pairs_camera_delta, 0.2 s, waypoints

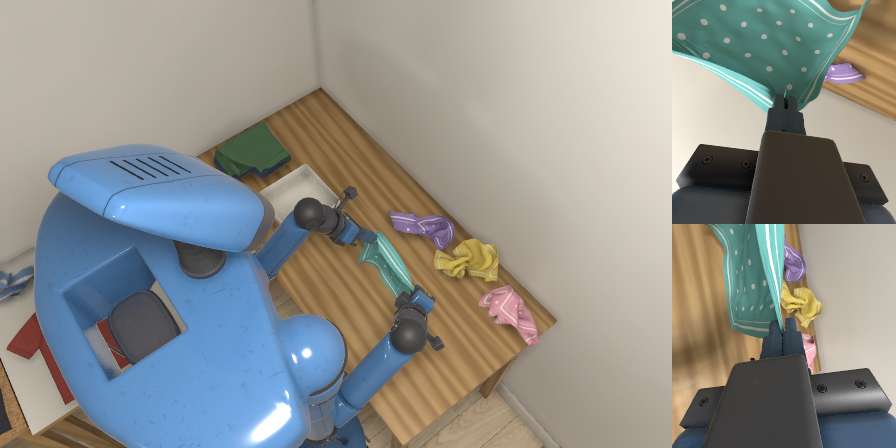R 204 172 1417, 22 -30 93, 58 -72 -37, 6. L 91 35 1506, 69 27 67, -48 -51 71, 2. Base. Camera 2378, -5 -52 -85

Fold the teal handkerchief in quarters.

R: position x=-1 y=+0 z=+1 grip=-6 | L: position x=+1 y=+1 z=-2 rotation rx=+3.6 ry=+1.3 rz=+3.7 grip=+1 | base forward=+0 left=+0 turn_left=+0.0
